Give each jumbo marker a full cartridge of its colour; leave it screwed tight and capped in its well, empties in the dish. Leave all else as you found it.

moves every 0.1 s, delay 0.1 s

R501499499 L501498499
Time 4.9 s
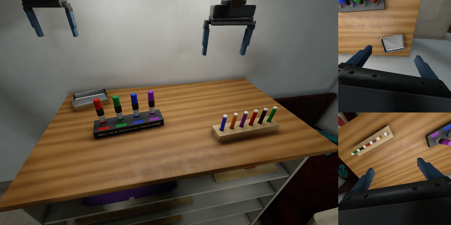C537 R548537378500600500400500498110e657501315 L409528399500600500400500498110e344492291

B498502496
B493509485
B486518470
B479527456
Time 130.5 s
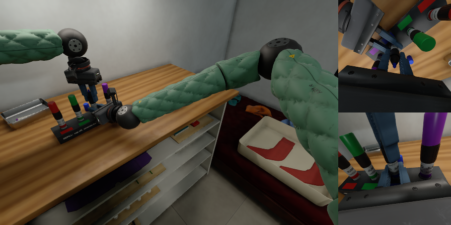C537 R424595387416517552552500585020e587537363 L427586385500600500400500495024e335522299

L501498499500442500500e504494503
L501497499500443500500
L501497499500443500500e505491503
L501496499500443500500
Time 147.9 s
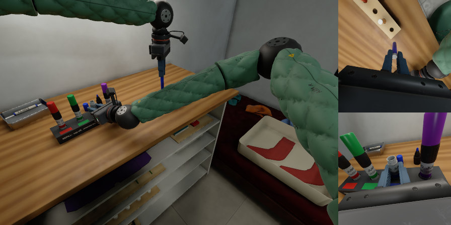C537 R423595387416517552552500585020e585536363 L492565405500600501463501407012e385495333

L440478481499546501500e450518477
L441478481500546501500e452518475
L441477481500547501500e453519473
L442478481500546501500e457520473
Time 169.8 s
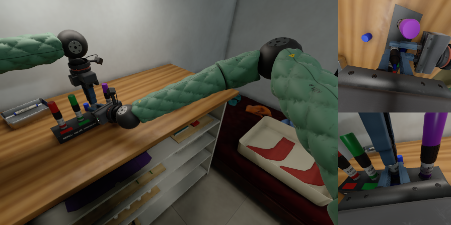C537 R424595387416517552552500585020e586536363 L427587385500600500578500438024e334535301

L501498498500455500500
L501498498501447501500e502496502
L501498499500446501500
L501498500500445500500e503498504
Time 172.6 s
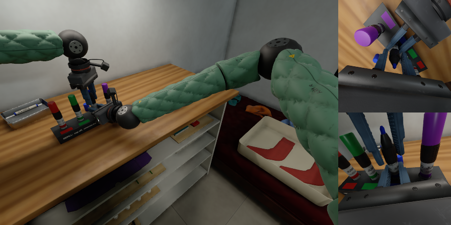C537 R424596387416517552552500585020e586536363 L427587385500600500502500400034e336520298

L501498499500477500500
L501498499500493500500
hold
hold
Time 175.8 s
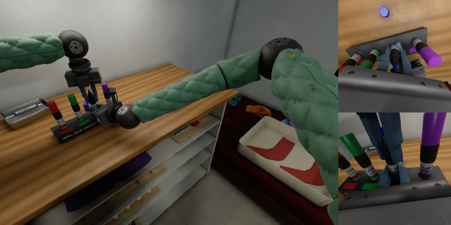C537 R424595387416517552552500585020e586536363 L427587385500600500599500513024e334533300

L501498499500556500500e502503504
L501498499500557500500
L501497499500546501500
L501498499500524500500
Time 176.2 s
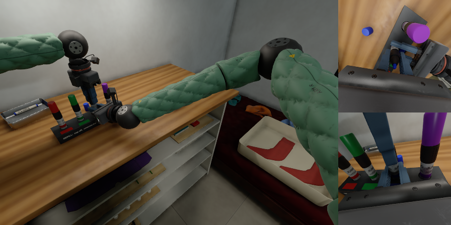C537 R424595387416517552552500585020e586536363 L427587385500600500584500446024e334534301

L501498499500507500500
hold
hold
L501498499500498500510
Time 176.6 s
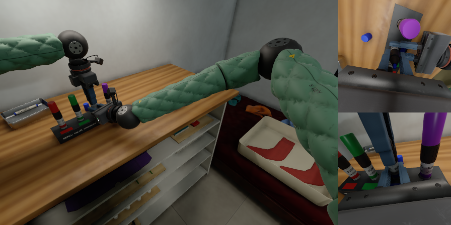C537 R424595387416517552552500585020e586536363 L427587385500600500577500436024e333535301

L501498499500493500500
L501498499500474500500e503499504
L501498499500454500500
L501498499500445501500e503497504
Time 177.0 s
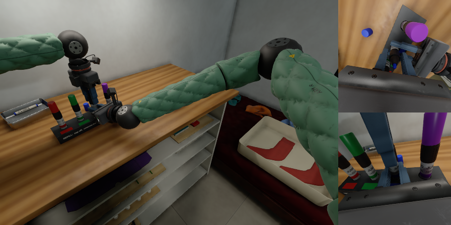C537 R424596387416517552552500585020e586536363 L427587385500600500595500467034e334534301

L501498499500443501500
L501498499500443500500e503495503
L500499499500442500500
L501498499500443500500e502496502
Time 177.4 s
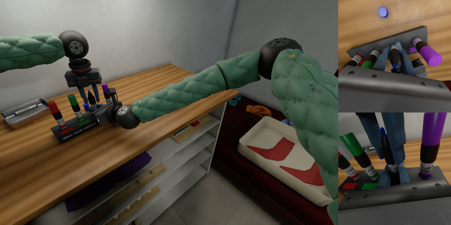C537 R424596387416517552552500585020e586536363 L427588385500600500592500540034e334533301

L501498499500443500500
L501498499500442500500e503496503
L501498499500443500500
L501498499500443500500
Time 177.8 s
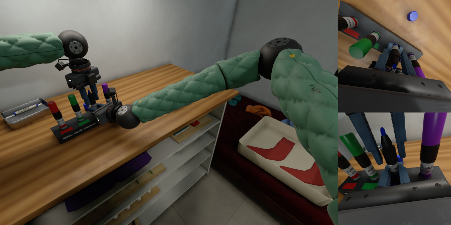C537 R424595387416517552552500585020e586536363 L427587385500600499531500595034e334530300

L501498499500443500500e503497503
L501498499500442500500
L501498499500447500500e503496503
L501499499500465500500
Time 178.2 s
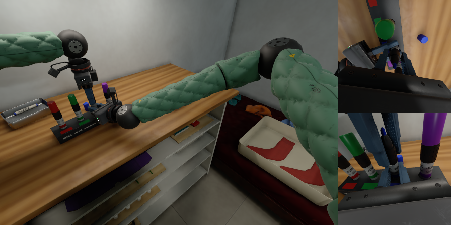C537 R424595387416517552552500585020e586536363 L427587385501600500443501582034e334528299

hold
hold
hold
L501498499500502501466
L500498499500507501500
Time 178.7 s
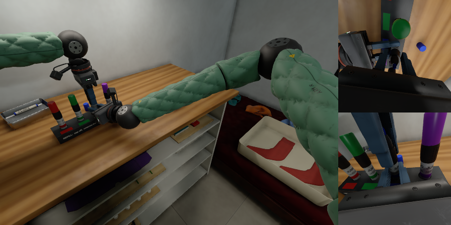C537 R424595387416517552552500585020e586536363 L427587385501600500434501575034e334527300

L501498499500525500500
L500498499500544500500e501506504
L501499499500553500500
L501498499500556500500e502506505
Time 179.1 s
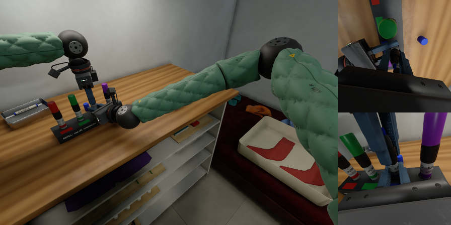C537 R424595387416517552552500585020e586536363 L427587385500600500474500596024e334529300

L501498499500555500500
L501498499500555500500e501506504
L501498499500556500500
L501498499500555500500e501506504
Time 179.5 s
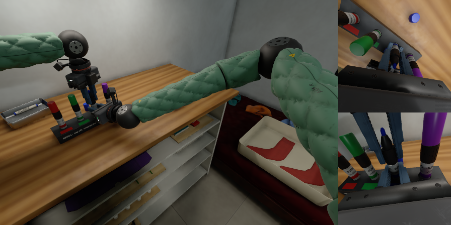C537 R424595387416518552552500585020e586535363 L427587385500600500543500590024e334531300

L501499499500550500500
L501498499500541500500
L501498499500535500500e501503503
L501498499500534500500
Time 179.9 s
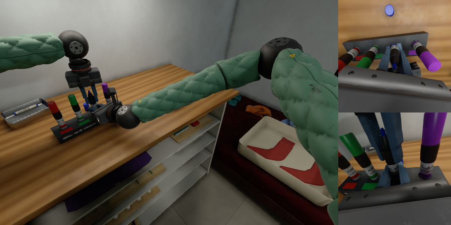C537 R424595387416517552552500585020e586536363 L427587385500600500594500535024e334533300

L501498499500526500500
hold
hold
L501498499500503500500
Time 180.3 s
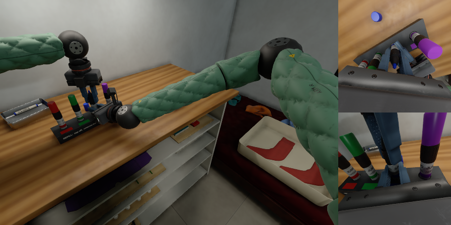C537 R424595387416517552552500585020e586536363 L427587385500600500600500506024e334533301

L501498499500517500500
L501498499500531500500e502503504
L501498499500535500500
L501498499500534500500
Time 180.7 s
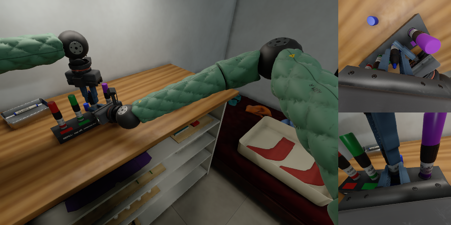C537 R424596387416517552552500585020e586536363 L427588385500600500599500483024e334534301

L501498499500534500500e502504504
L501498499500531500500
L501498499500520500500
hold
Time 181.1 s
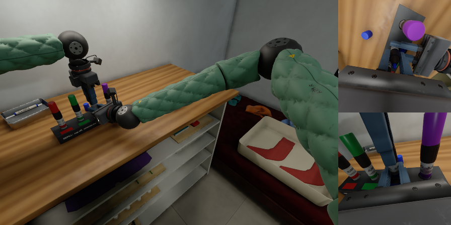C537 R424596387416517552552500585020e586536363 L427588385500600501576501436024e333535301

hold
hold
L501498499500498500510
L501498499500493500500
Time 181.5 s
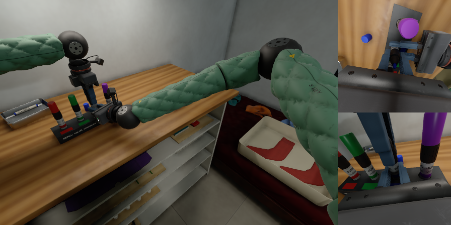C537 R424596387416517551552500585020e586536363 L427588385500600500576500435030e333535301

L501498499500474500500e503499504
L501498499500455500500
L501498499500445500500e503496503
L501498499500443500500
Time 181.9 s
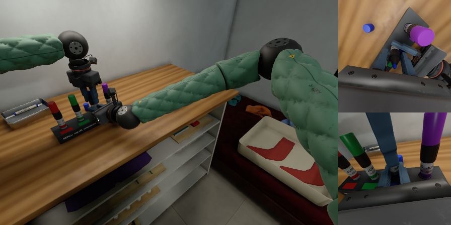C537 R424595387416517552552500585020e586536363 L427588385500600500599500484034e334533300

L501498499500443500500
L501498499500443500500e502498503
L500498499500443500500
L501498499500444500500e503496503
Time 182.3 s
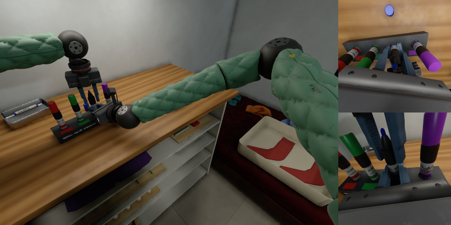C537 R424595387416517552552500585020e586536363 L427587385500600500584500554034e334532300

L501499499500444500500
L501498499500448500500e504495504
L501498499500467500500
L501498499500487500500
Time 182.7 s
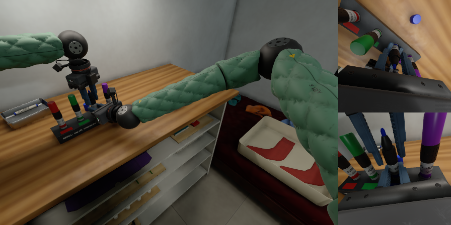C537 R424596387416517552552500585020e586536363 L427588385500600500520500598034e334530300

hold
hold
L501498499500502501466
L501498499500508501500
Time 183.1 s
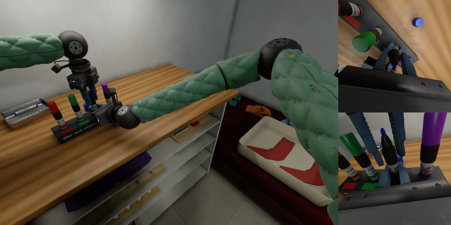C537 R424596387416517552552500585020e586536363 L427588385500600500518500598034e334530300

L502498499500525500500
L501498499500544500500
L501498499500553500500e501506504
L501498499500554500500
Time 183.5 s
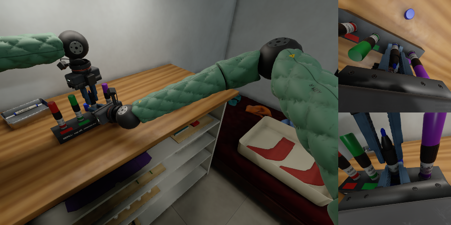C537 R424595387416517552552500585020e586536363 L427588385500600500558500581023e334531300

L501498499500547500500
L501498499500538500500e501504503
L501498499500534500500
L501498499500531500500
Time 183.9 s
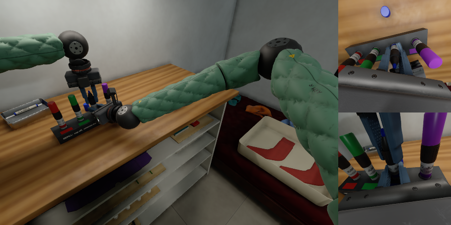C537 R424595387416517552552500585020e586536363 L427588385500600500597500523023e334533300

L501498499500519500500
L501498499500507500500
hold
hold
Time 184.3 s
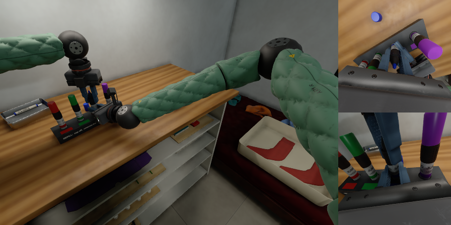C537 R424595387416517552552500585020e586536363 L427588385500600500600500506023e334534301

L501498499500517500500e502500503
L501498499500533500500
L501498499500537500500
L501498499500534500500
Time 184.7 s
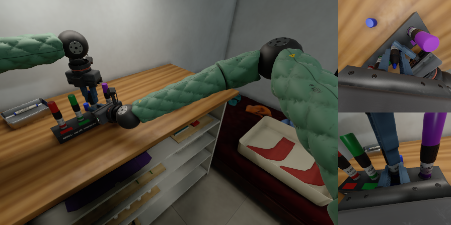C537 R424595387416517552552500585020e586536363 L427587385500600500596500470023e334534301

L501498499500534500500e502503504
L501498499500532500500
L501497499500520500500
hold
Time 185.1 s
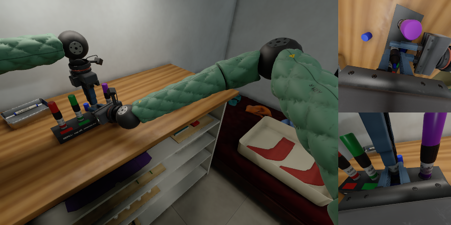C537 R424595387416517552552500585020e586536363 L427588385500600500575500434023e333535301

hold
L501498499
L501498499500499500510
L501498499500498500500
L501498499500493500500
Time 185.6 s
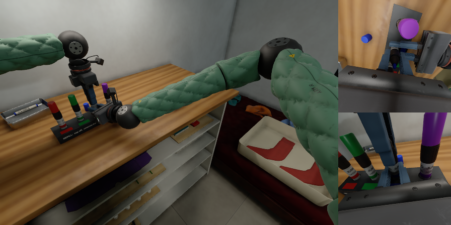C537 R424595387416517551552500585020e586536363 L427588385500600500575500434032e333535301

L501498499500476500500
L501498499500458500500e502499503
L501499499500448500500
L501498499500446500500e503495503
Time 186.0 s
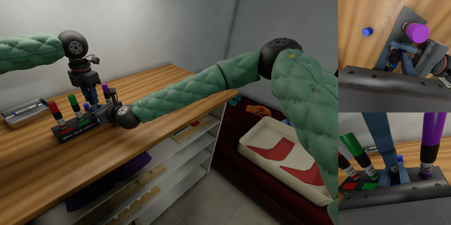C537 R424596387416517552552500585020e586536363 L427587385500600500592500462033e334535301

L501498499500448500500
L501497499500447500500e503496503
L501499499500447500500
L501498499500446500500e503498504
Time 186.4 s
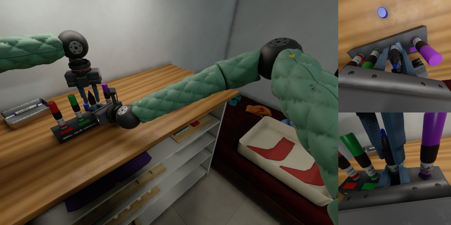C537 R424595387416517552552500585020e586536363 L427587385500600500593500537033e334532300

L501498499500446500500
L501498499500447500500e503496503
L501499499500448501500
L501498499500451501500
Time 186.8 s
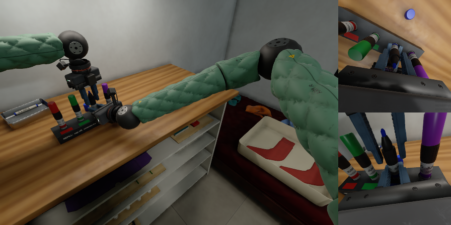C537 R424595387416517552552500585020e586536363 L427587385500600500530500595033e334530300

L501498499500469500500e502499503
hold
L500498499500498500500
L501498499
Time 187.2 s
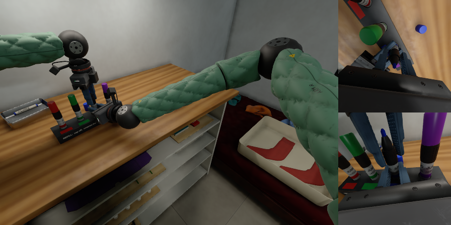C537 R424595387416517552552500585020e586536363 L427587385500600500493500600033e334529300

L501498499500501500467
L501498499500502500500
L501498499500506500500
L501498499500522500500
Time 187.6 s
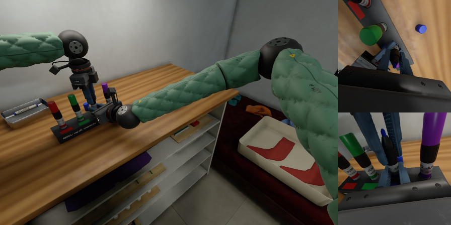C537 R424595387416517552552500585020e586536363 L427587385500600500497500600024e334529300

L501499499500539500500e501505504
L501499499500546500500
L501498499500547500500
L501498499500547500500e501506504
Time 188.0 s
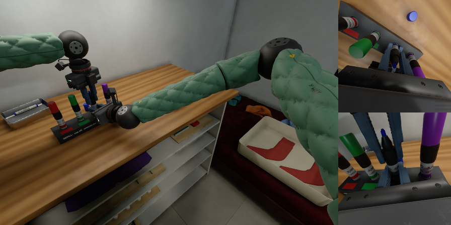C537 R424596387416517552553500585020e586536363 L427587385500600500556500583024e334532300

L501498499500547500500
L501498499500543500500e501503503
L501499499500537500500
L501498499500534500500
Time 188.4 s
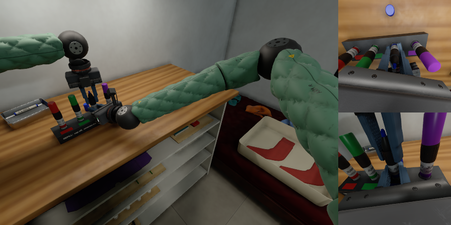C537 R424596387417517553553500585021e586536363 L427588385500600500591500542024e334532300

L500498499500533500500
L501498499500521500500e502503504
hold
L501498499
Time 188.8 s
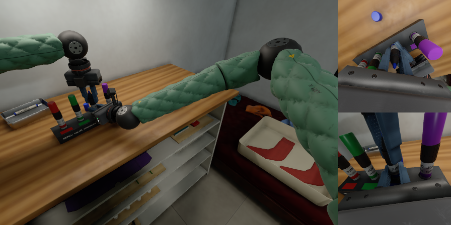C537 R424596387416517552553500585021e586536363 L427588385500600500600500507023e334534300

hold
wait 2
L501498499500501501517
hold
hold
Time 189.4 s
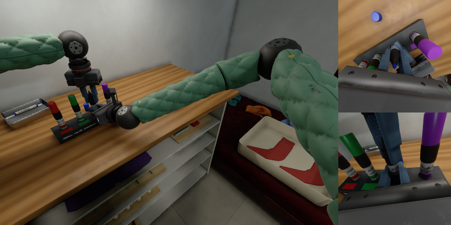C537 R424596387416517552553500585021e586536363 L427588385500600500600500507029e334533301

hold
hold
hold
L501494499
L501487499
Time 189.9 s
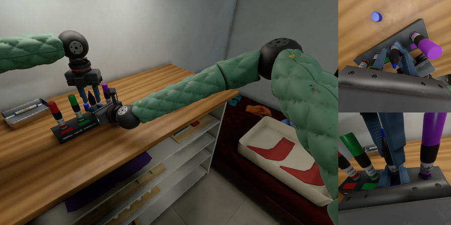C537 R424596387416517552552500585021e586536363 L427587385500600500600500506040e334533301

L501474499
L501460499e504487502
L497454503501495500500e504485501
L488459510500487500500e504487501
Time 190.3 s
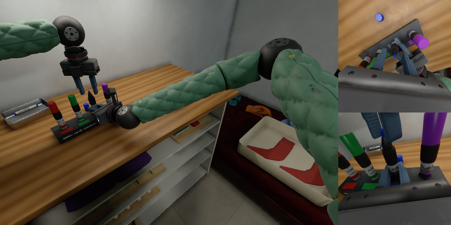C537 R424596387416517552552500585021e586536363 L427575385500600500600500507040e334530300

L479481518500479500500
L473512525500473500500
L472535525500472500500
L475543522500476500500e499515504
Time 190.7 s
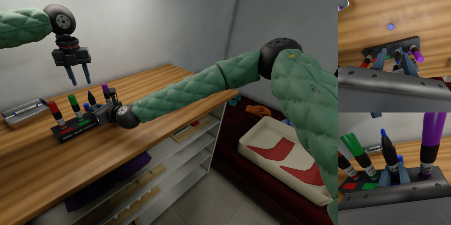C537 R424595387416517552552500585021e586536363 L417573394500600500592500538040e334527300

L481544516500481500500
L488542510501487501500
L494535505501492501500
L498524502
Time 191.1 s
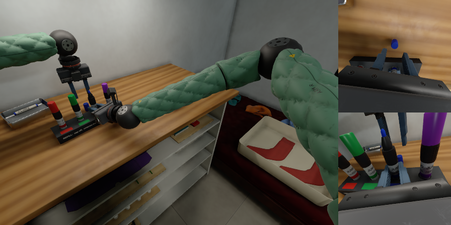C537 R424595387416517552552500585021e586536363 L410593400500600500579500561040e333535300

L500513500
L501504499
L501499499500500500500
hold
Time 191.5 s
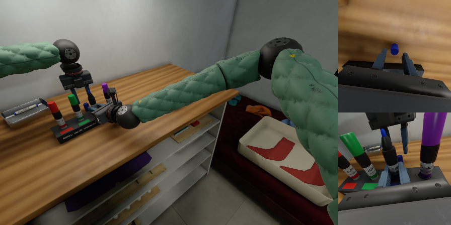C537 R424595387416517552552500585021e586536363 L409597401500600500579500562040e333537300

hold
L501502499
L501508499e503501505
L501515499
L501519499
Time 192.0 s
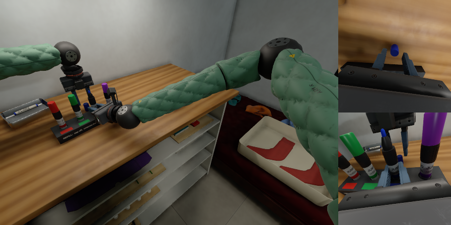C537 R424595387416517552552500585021e586536363 L409601401500600500579500562040e333537300

L501517499
L501511499
L501504499
hold
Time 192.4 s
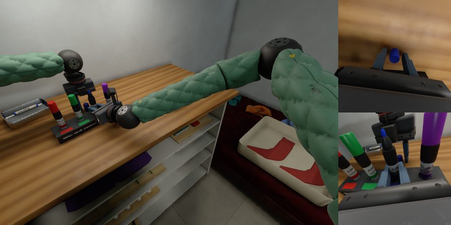C537 R424595387416517552552500585021e586536363 L410607401500600500579500562040e333540301

L501498499
hold
L501498499500500500460
hold
hold
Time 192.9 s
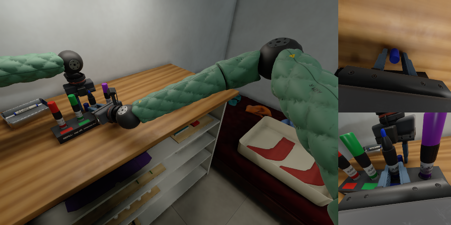C537 R424595387416517552552500585021e586536363 L410607401500600500579500562026e333540301

hold
L501497499
L501490499
L502480499
L504464496e503489502
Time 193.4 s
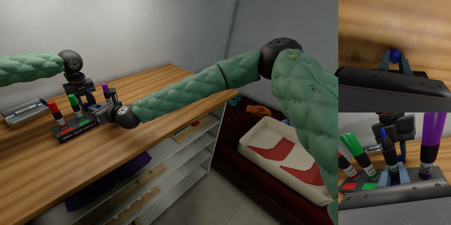C537 R424595387416517552552500585021e586536363 L410605401500600500579500562022e333539300

L508451493e504484502
L513445489e504484502
L517445485e505484503
L522446481e506482503
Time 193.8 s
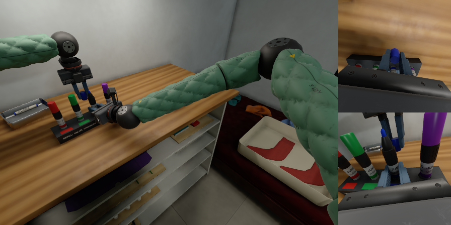C537 R424595387416517552552500585021e586536363 L413585397500600500579500562022e333531299

L525449477e507482504
L528460475e506486504
L527474476e506490505
L519500484e503500505
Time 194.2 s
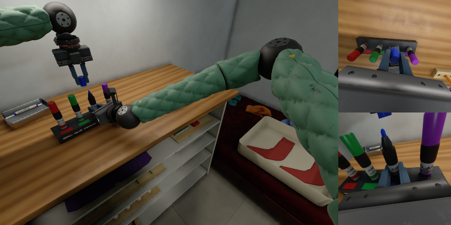C537 R424595387416517552552500585021e586536363 L422568389500600500579500562022e335525299

L510517492
L503522497
L501515498
hold
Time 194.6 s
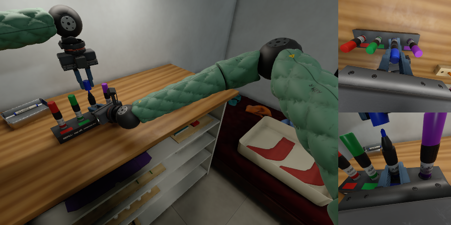C537 R424596387416517552552500585021e586536363 L427573385500600500579500562022e335527300

L501500499
hold
hold
hold
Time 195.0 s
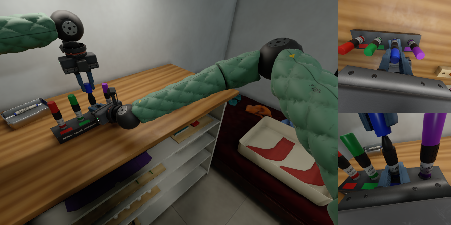C537 R424595387416517552552500585021e586536363 L427574385500600500579500562022e335527300

hold
L501502499
L501507498
L501512498
L501514499
